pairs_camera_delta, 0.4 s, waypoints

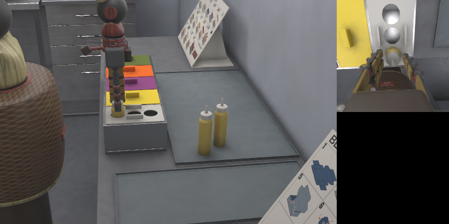R -152 -34 1331, 0 88 47, 12 47 -88, 48. Base. Camera 749, 1 -88 -47

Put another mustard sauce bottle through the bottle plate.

position x=+4 y=-45 z=-26 | base forward=+0 left=+0 turn_left=+0.0
